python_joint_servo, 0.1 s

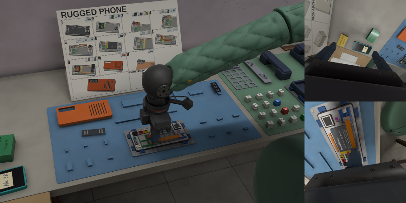R joints 113 37 -118 121 -82 68 -2, 635 -93 788, 1 1 -100, -99 17 -1, 0. L joints 108 59 -94 96 -80 101 -143, 783 424 997, 0 0 -100, 0 -100 0, 110. Torso joints 466. Camera 34 266 1506, 67 -38 -64, -47 -88 4
right.servo_j([1.967, 0.654, -2.067, 2.114, -1.432, 1.194, -0.039])
right.gripper.move(0.000)
left.servo_j([1.892, 1.032, -1.643, 1.668, -1.390, 1.755, -2.494])
left.gripper.move(0.110)
torso.move(0.466)

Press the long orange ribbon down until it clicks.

right.servo_j([1.958, 0.648, -2.074, 2.111, -1.435, 1.197, -0.038])
left.servo_j([1.895, 1.030, -1.642, 1.665, -1.388, 1.758, -2.495])
torso.move(0.464)
